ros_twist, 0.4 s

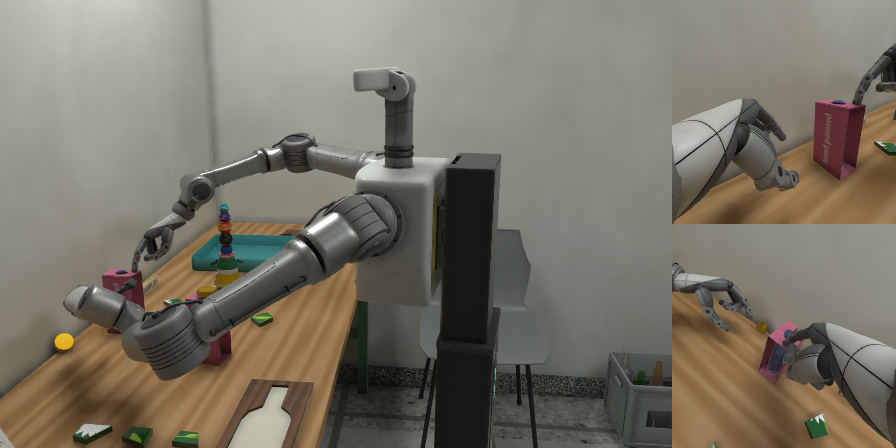R 708 -49 950, -15 25 -96, 92 40 -4, 0, tips 27 85 102, 31 118 131, 5 44 70, -11 40 64. L 763 153 890, 22 -65 -73, -92 13 -38, 35, tips 13 -15 134, 17 -84 136, 6 -47 80, -11 -43 71. Base. Camera -230 1355 1494, 29 -92 -26, -95 -30 -1

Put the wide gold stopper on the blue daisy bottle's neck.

right_twist: {linear: {x: 0.000, y: 0.000, z: 0.000}, angular: {x: 0.00, y: 0.00, z: 0.00}}
right_gripper: {position: 0.000}
right_thumb: {thumb_x: 0.000, thumb_y: 0.000, thumb_z: 0.000}
right_index: {index_x: 0.000, index_y: 0.000, index_z: 0.000}
right_middle: {middle_x: 0.000, middle_y: 0.000, middle_z: 0.000}
right_ring: {ring_x: 0.000, ring_y: 0.000, ring_z: 0.000}
left_twist: {linear: {x: 0.039, y: 0.036, z: -0.012}, angular: {x: -0.15, y: 0.49, z: 0.49}}
left_gripper: {position: 0.034}
left_thumb: {thumb_x: 0.000, thumb_y: 0.000, thumb_z: 0.000}
left_index: {index_x: 0.000, index_y: 0.000, index_z: 0.000}
left_middle: {middle_x: 0.000, middle_y: 0.000, middle_z: 0.000}
left_ring: {ring_x: 0.000, ring_y: 0.000, ring_z: 0.000}
cmd_vel: {linear: {x: 0.000, y: 0.000}, angular: {z: 0.000}}
